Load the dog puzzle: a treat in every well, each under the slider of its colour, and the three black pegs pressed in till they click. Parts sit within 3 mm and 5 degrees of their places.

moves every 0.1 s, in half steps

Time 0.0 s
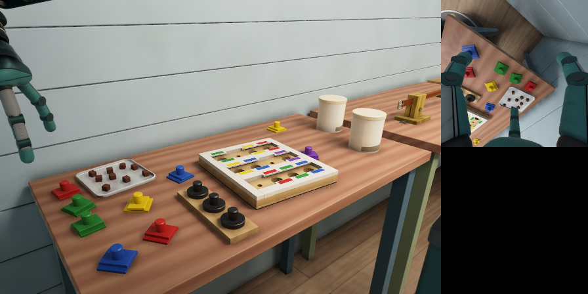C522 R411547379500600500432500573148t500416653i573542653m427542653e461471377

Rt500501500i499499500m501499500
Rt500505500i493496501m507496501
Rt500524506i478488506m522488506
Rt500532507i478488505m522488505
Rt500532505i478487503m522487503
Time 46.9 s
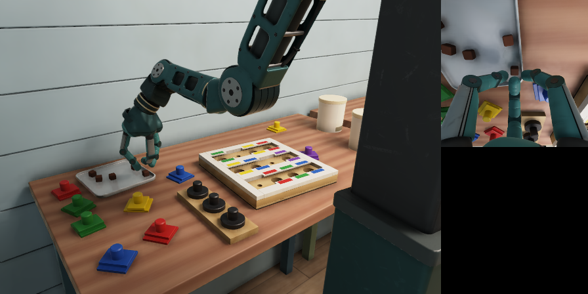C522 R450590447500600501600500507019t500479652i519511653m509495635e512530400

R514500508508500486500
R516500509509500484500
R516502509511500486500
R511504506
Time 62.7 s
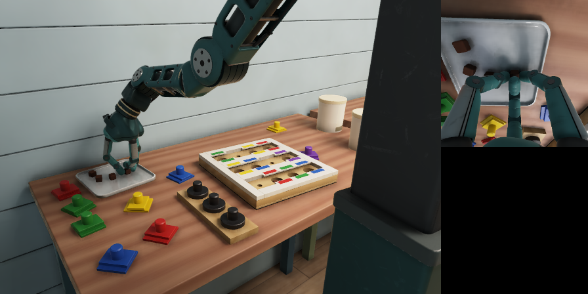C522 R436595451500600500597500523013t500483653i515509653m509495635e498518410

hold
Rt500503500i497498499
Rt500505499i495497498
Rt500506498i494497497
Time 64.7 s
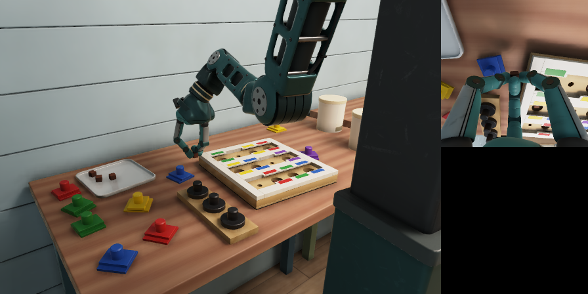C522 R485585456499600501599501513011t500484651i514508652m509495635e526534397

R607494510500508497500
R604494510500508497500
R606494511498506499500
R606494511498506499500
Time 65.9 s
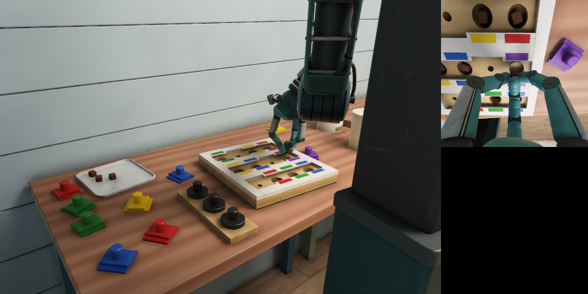C522 R547585462499600500600501501011t500484651i514508652m509495635e546534399

hold
R500500500
hold
hold
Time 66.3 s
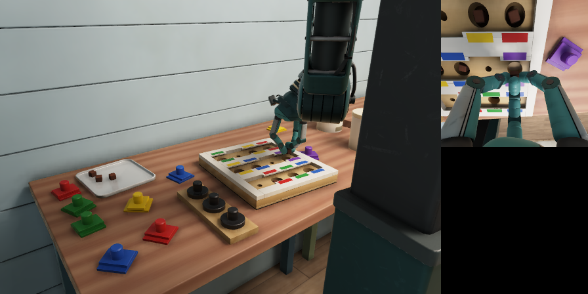C522 R547585462500600501600500500011t500484651i514508652m509495635e546534399

R499508502
R497516500498498499500
R497516500
R499512502
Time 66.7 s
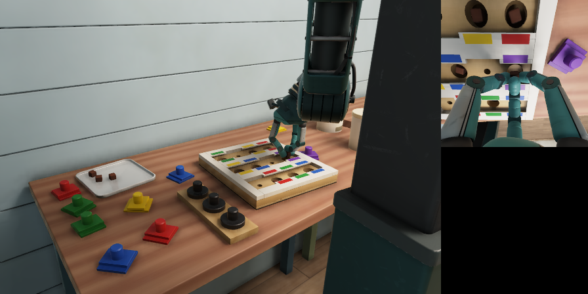C522 R547588462500600500600500501011t500484651i514508652m509495635e546534399

R500508500
hold
hold
hold
Rt500493500i506503500
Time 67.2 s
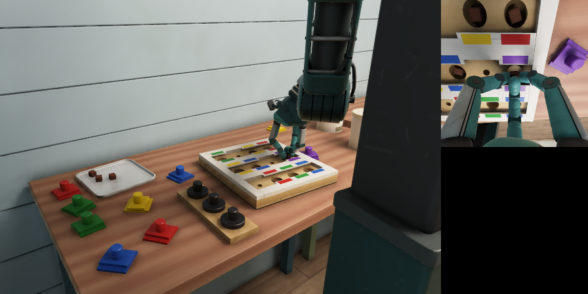C522 R547589462500600500600500501011t500484651i514508652m509495635e546534399

Rt500490500i509505500
Rt500488500i511506500
Rt500496500i504503500
Rt500503500i499499500
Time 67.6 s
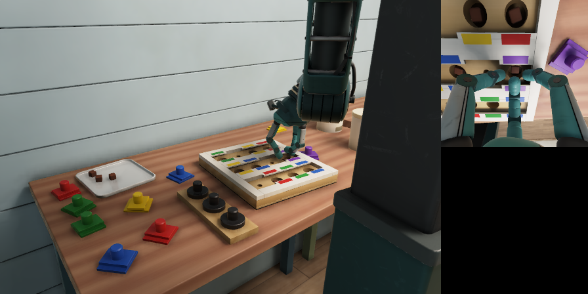C522 R547589462500600500600500501025t500473651i522512652m509495635e546534399

Rt500506501i495497501
Ri494496501
Ri497498500
Ri500500499
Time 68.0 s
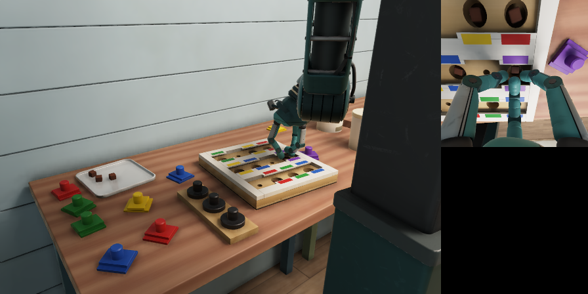C522 R547589462500600500600500501017t500479652i517510652m509495635e546534399

Ri502501500
Rt500499500i502501500
hold
R498500499
R492500497497500508500
R486500495493500512500
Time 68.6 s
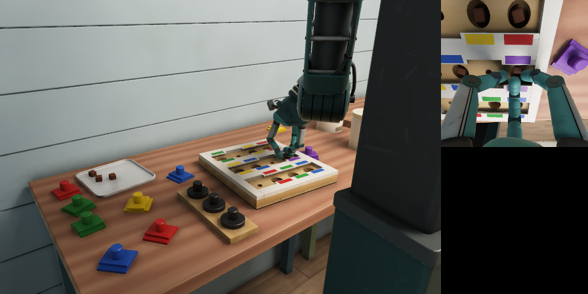C522 R546589462497600498600503501019t500478652i518511652m509495635e546533399

R484502495491502516500
R484502495491502516500
R491504498494500511500
R498508499
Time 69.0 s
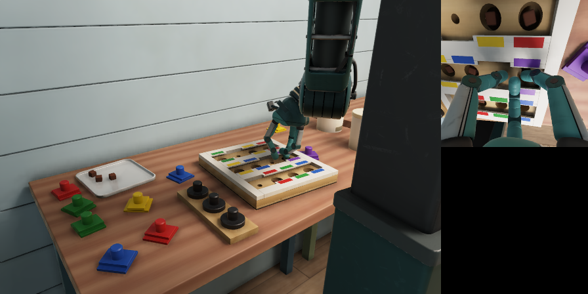C522 R543590461488599493599512500019t500478652i519511652m509495635e548532402

R502506497
R504500495
R502496494i501501501
R501492498501500498500
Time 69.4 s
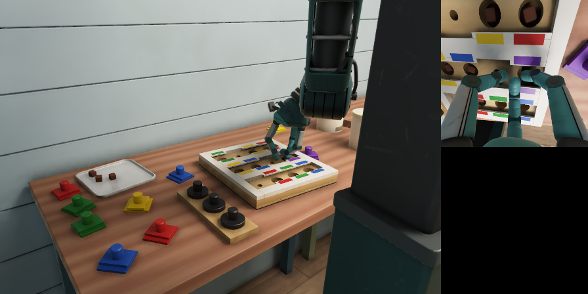C522 R543590460488599493599512500019t500478652i519511653m509495635e548533401

R506488505503500492500
R511486508507500488500
R514486511509500484500
R513490510509500484500
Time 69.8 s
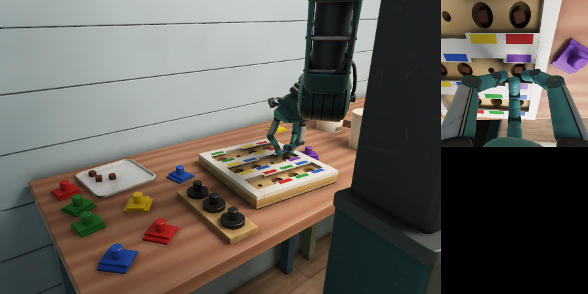C522 R546587462497600499600503501019t500478652i519511653m509495635e547533400

R508494506
R503498502502500497500
hold
hold
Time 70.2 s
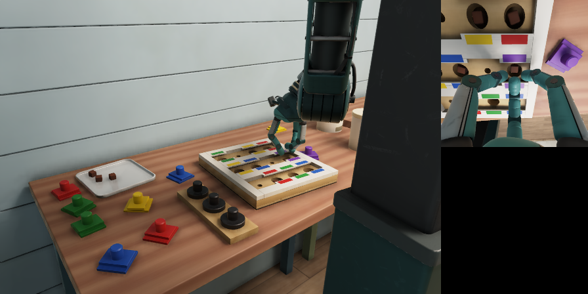C522 R547586463500600500600500501019t500478652i519511653m509495635e546534399

R482496497
R460490493
R431490489500498500500
R411494486
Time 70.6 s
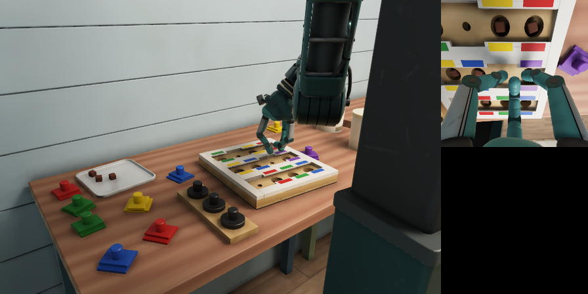C522 R536585461500600500600500502019t500478652i519511653m509495635e543535397

R400500483500498500500
R399500482
R399500482499498502500
R398500484
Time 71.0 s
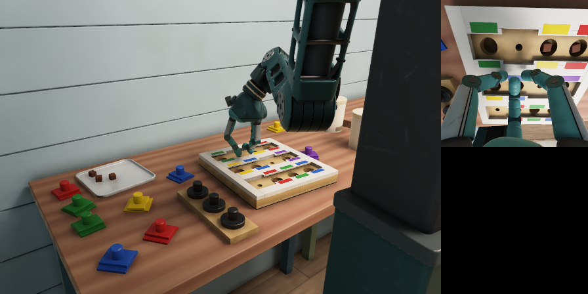C522 R514585457501600500600499503019t500478652i519511653m509495635e537536393

R399502482499498502500
R399502482
R398500484502498501500
R399500485
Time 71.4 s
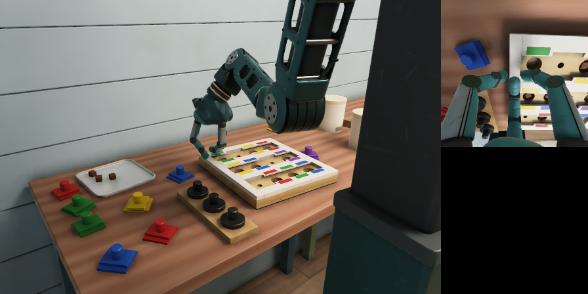C522 R492585453501600500600499504019t500478652i519511653m509495635e531536392

R400500483500498503500
R400500483499496502500
R398500484
R398500484
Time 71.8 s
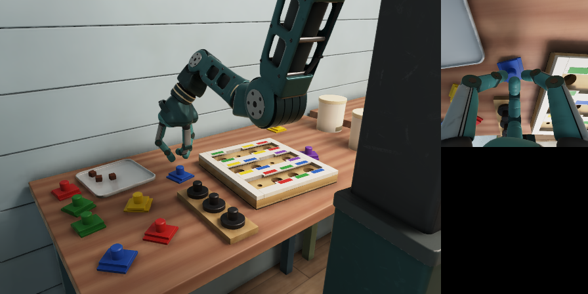C522 R469585449501600500600499506019t500478652i519511653m509495635e523534395

R399500482502498501500
R400500483
R399500485500498503500
R398500484
